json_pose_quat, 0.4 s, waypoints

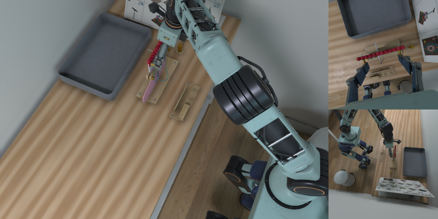R 558 -223 971, 20 0 -98, 1 -100 0, 101. Base. Camera 262 346 1825, 22 -39 -89, -90 -44 -3
{"arm": {"position": [0.558, -0.223, 0.971], "rotation": [0.000, 0.995, 0.006, 0.098], "gripper": 0.101}, "base": [0.000, 0.000, 0.000]}

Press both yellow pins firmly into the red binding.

{"arm": {"position": [0.560, -0.223, 0.973], "rotation": [0.000, 0.995, 0.008, 0.101]}}
